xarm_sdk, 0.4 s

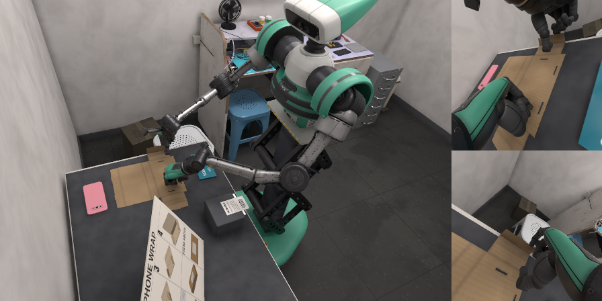R 525 -181 23, 1 13 -99, -2 -99 -13, 29, tips 16 17 107, 16 79 107, 6 43 74, -10 40 66, -21 39 59. L 532 10 15, 0 -2 -100, -77 64 -2, 0, tips 21 -44 80, 17 -47 124, 6 -44 75, -10 -40 66, -22 -39 60. Base. Camera 747 802 995, -34 -64 -69, -91 40 9
right.set_servo_cartesian([525.4, -181.4, 22.6, -172.3, -0.1, -1.3])
right.set_gripper_position(259)
right.move_thumb(15.8, 17.0, 106.8)
right.move_index(15.8, 79.2, 107.2)
right.move_middle(5.8, 43.2, 74.1)
right.move_ring(-10.3, 40.2, 65.9)
right.move_little(-21.2, 39.4, 59.2)
left.set_servo_cartesian([532.5, 9.6, 15.1, -179.1, -0.9, -130.1])
left.set_gripper_position(0)
left.move_thumb(21.1, -44.2, 80.3)
left.move_index(17.4, -46.8, 124.1)
left.move_middle(6.2, -43.9, 74.9)
left.move_ring(-9.8, -40.4, 66.1)
left.move_little(-22.3, -38.6, 60.0)
base.move(0.0, 0.0, 0.0)

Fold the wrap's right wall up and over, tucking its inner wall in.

right.set_servo_cartesian([525.9, -167.0, 20.5, -172.4, 0.1, -1.3])
right.set_gripper_position(229)
right.move_thumb(16.6, 16.4, 106.7)
right.move_index(16.5, 73.0, 106.5)
right.move_middle(5.8, 43.2, 74.0)
right.move_ring(-10.4, 40.3, 65.6)
right.move_little(-20.9, 39.4, 59.3)
left.set_servo_cartesian([531.3, 9.9, 6.7, -179.7, -1.0, -130.0])
left.move_thumb(21.7, -44.2, 80.7)
left.move_index(15.5, -55.8, 126.8)
left.move_middle(6.2, -43.9, 74.8)
left.move_ring(-10.2, -39.7, 65.7)
left.move_little(-22.1, -38.5, 60.8)
